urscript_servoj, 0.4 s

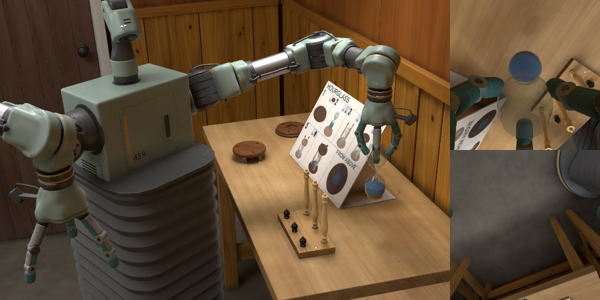R joints -11 129 12 119 -80 84 97, 360 -376 1119, 0 0 -100, 0 100 0, 142, tips 0 -82 147, 71 41 147, -71 41 147. L joints 114 66 -107 93 -119 116 -72, 471 442 1059, 1 1 -100, 50 -87 0, 46, tips 0 31 146, 27 -15 146, -27 -16 146. Torso joints 381. Base. Camera 1205 -745 1710, -68 61 -42, 69 72 -6
servoj([-0.1946, 2.2538, 0.2166, 2.0760, -1.4012, 1.4727, 1.6935]) # right
rq_move(0) # right
set_thumb([0.000, -0.082, 0.147]) # right
set_index([0.071, 0.041, 0.147]) # right
set_middle([-0.071, 0.041, 0.147]) # right
servoj([1.9922, 1.1472, -1.8643, 1.6295, -2.0786, 2.0199, -1.2593]) # left
rq_move(172) # left
set_thumb([0.000, 0.031, 0.146]) # left
set_index([0.027, -0.015, 0.146]) # left
set_middle([-0.027, -0.016, 0.146]) # left
set_torso([0.381])
set_base([0.000, 0.000, 0.0000])

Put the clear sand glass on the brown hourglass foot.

servoj([-0.1972, 2.2547, 0.2178, 2.0741, -1.4009, 1.4718, 1.6933]) # right
servoj([2.0912, 1.1983, -1.8557, 1.7890, -2.0911, 2.1431, -1.2105]) # left
rq_move(199) # left
set_thumb([0.000, 0.020, 0.143]) # left
set_index([0.013, -0.008, 0.141]) # left
set_middle([-0.014, -0.006, 0.141]) # left
set_base([0.000, 0.000, -0.0002])
